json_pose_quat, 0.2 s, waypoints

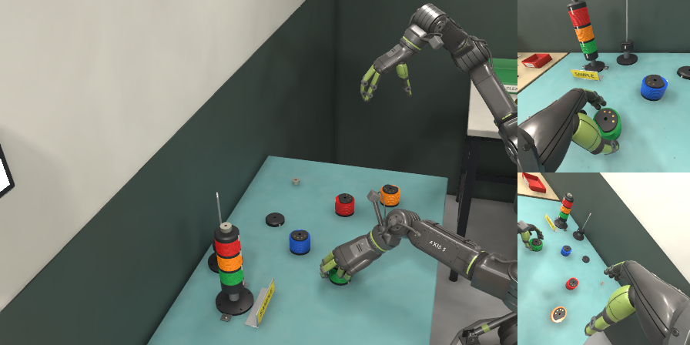R 443 -278 1158, 0 0 -100, 100 0 0, 96, tips 15 -12 123, 21 106 124, 4 106 125, -13 107 122, -28 104 102. L 637 37 841, 11 -41 -91, -97 -26 -1, 72, tips 15 -4 125, 24 -92 126, 6 -92 125, -10 -40 66, -21 -39 59. Base. Camera 888 1079 1798, -5 -85 -53, -99 9 -6
{"right": {"position": [0.443, -0.278, 1.158], "rotation": [0.001, 0.706, 0.709, 0.001], "gripper": 0.096, "thumb": [0.015, -0.012, 0.123], "index": [0.021, 0.106, 0.124], "middle": [0.004, 0.106, 0.125], "ring": [-0.013, 0.107, 0.122], "little": [-0.028, 0.104, 0.102]}, "left": {"position": [0.637, 0.037, 0.841], "rotation": [0.128, 0.773, -0.596, 0.173], "gripper": 0.072, "thumb": [0.015, -0.004, 0.125], "index": [0.024, -0.092, 0.126], "middle": [0.006, -0.092, 0.125], "ring": [-0.010, -0.040, 0.066], "little": [-0.021, -0.039, 0.059]}, "base": [0.000, 0.000, 0.000]}

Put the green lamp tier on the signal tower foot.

{"right": {"rotation": [0.004, 0.703, 0.711, 0.001]}, "left": {"position": [0.638, 0.038, 0.835], "rotation": [0.127, 0.773, -0.597, 0.171], "gripper": 0.075, "thumb": [0.015, -0.002, 0.125], "index": [0.024, -0.092, 0.125], "middle": [0.007, -0.092, 0.125], "ring": [-0.010, -0.040, 0.067]}}
